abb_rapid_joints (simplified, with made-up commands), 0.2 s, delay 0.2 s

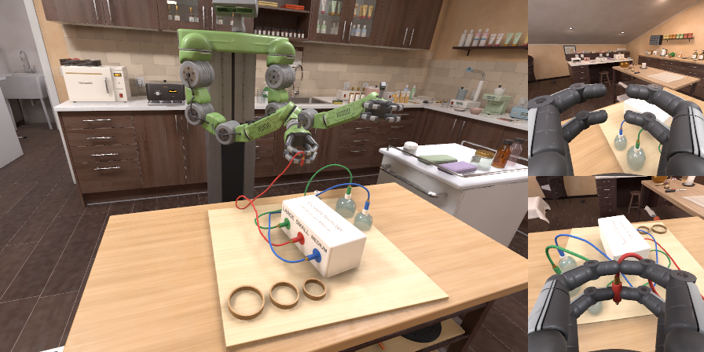R joints -44 1 54 64 102 90 -70, 630 63 176, 89 -19 -40, -20 -98 1, 0, tips 19 -3 129, 18 11 129, -18 11 130, -18 -9 130. L joints 33 0 74 44 103 -81 52, 677 306 329, 83 -56 2, -56 -83 -2, 20, tips 19 18 131, 18 -18 130, -18 -18 131, -18 18 131. Torso joints 665. Base. Camera 1339 -356 479, -85 34 -41, 35 94 5
T_ROB_R: MoveAbsJ [-43.5,1.5,54.2,64.4,102.3,90.1,-69.9], v10, fine, tool0;
T_ROB_R: g_MoveTo 0.0;
T_ROB_R: Set_thumb [18.8,-3.0,128.9];
T_ROB_R: Set_index [18.4,11.2,129.2];
T_ROB_R: Set_middle [-18.4,11.2,130.1];
T_ROB_R: Set_ring [-18.4,-9.3,130.1];
T_ROB_L: MoveAbsJ [32.5,0.1,74.0,44.3,102.8,-81.2,52.0], v10, fine, tool0;
T_ROB_L: g_MoveTo 20.5;
T_ROB_L: Set_thumb [18.6,18.1,130.8];
T_ROB_L: Set_index [18.4,-18.4,130.5];
T_ROB_L: Set_middle [-18.4,-17.8,130.7];
T_ROB_L: Set_ring [-18.4,18.3,130.8];
Set_torso [665.0];
Set_base [0.0,0.0,0.0];

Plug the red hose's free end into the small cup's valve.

T_ROB_R: MoveAbsJ [-47.6,7.5,39.4,59.3,84.4,74.6,-42.7], v300, fine, tool0;
T_ROB_R: Set_thumb [17.9,17.6,109.3];
T_ROB_R: Set_index [18.4,-20.0,101.5];
T_ROB_R: Set_middle [-18.4,-24.7,98.0];
T_ROB_R: Set_ring [-18.4,25.3,98.5];
T_ROB_L: Set_thumb [18.6,18.3,131.2];
T_ROB_L: Set_index [18.4,-18.3,130.6];
T_ROB_L: Set_middle [-18.4,-17.7,130.7];
T_ROB_L: Set_ring [-18.4,18.9,131.2];
Set_base [0.1,0.0,0.0];
